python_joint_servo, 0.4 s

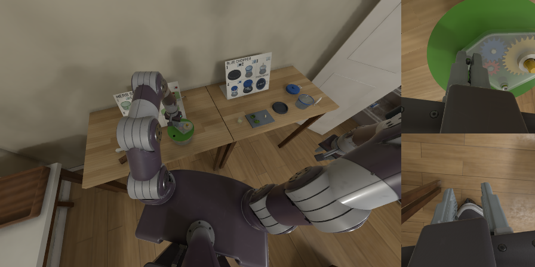R joints 46 9 17 115 0 18 0, 337 -477 316, 23 -25 -94, -72 -70 1, 34. L joints 12 38 33 81 0 28 -13, 470 274 133, 0 0 -100, -4 -100 0, 7. Torso joints 891. Base. Camera 9 13 871, 50 10 -86, 20 -98 0
right.servo_j([0.807, 0.164, 0.299, 2.013, -0.005, 0.319, -0.006])
right.gripper.move(0.034)
left.servo_j([0.205, 0.659, 0.576, 1.414, -0.008, 0.489, -0.234])
left.gripper.move(0.007)
torso.move(0.891)
base.move(0.000, 0.000, 0.000)

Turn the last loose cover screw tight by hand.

left.servo_j([0.209, 0.661, 0.575, 1.412, 0.012, 0.490, -0.252])
left.gripper.move(0.022)
